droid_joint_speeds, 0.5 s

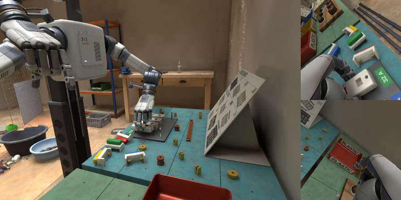R joints -7 59 43 131 70 -100 18, 385 -430 1090, 0 0 -100, 100 0 0, 72, tips 15 -12 123, 15 105 124, 6 43 75, -10 40 66, -21 39 60. L joints 52 20 -75 99 65 -59 -18, 430 -80 846, 1 0 -100, -3 100 0, 31, tips 15 -23 124, 24 -69 125, 6 -69 125, -10 -42 56, -22 -42 51. Torso joints 724. Base. Camera 734 -684 1138, -38 89 -25, 92 38 -5

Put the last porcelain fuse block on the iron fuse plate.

[0.00, 0.00, 0.00, 0.00, 0.00, 0.00, 0.00, 0.25, 0.000, 0.000, 0.000, 0.000, 0.000, 0.000, 0.000, 0.000, 0.000, 0.000, 0.000, 0.000, 0.000, 0.000, 0.000, -0.04, -0.01, -0.02, -0.05, -0.02, 0.05, -0.04, 0.83, 0.000, 0.000, 0.000, 0.000, 0.000, 0.000, 0.000, 0.000, 0.000, 0.000, 0.000, 0.000, 0.000, 0.000, 0.000, 0.000, 0.000, 0.000, 0.000]
